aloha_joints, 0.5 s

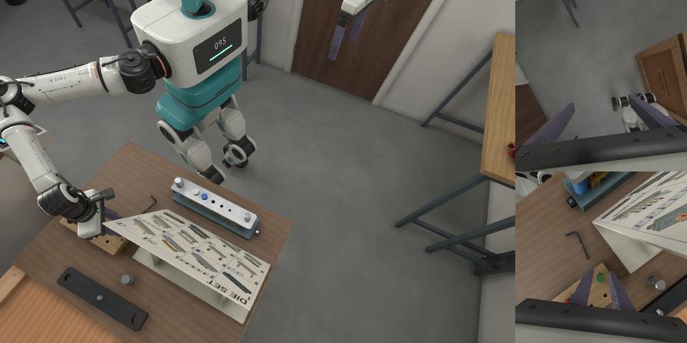R joints 81 120 -97 108 -83 72 -72, 210 -570 68, 8 12 -99, 84 -54 0, 36. L joints -21 131 37 99 -51 93 -150, 407 330 346, 0 0 -100, 0 -100 0, 128. Torso joints 329. Base. Camera 686 -488 910, -28 38 -88, 76 64 4
[-0.367, 2.284, 0.648, 1.723, -0.895, 1.617, -2.612, 1.00, 1.417, 2.099, -1.700, 1.888, -1.442, 1.252, -1.261, 0.28, 0.329, 0.000, 0.000, 0.000]

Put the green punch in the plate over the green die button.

[-0.367, 2.284, 0.648, 1.723, -0.895, 1.617, -2.612, 1.00, 1.417, 2.099, -1.699, 1.887, -1.441, 1.252, -1.262, 0.00, 0.329, 0.000, 0.000, 0.000]
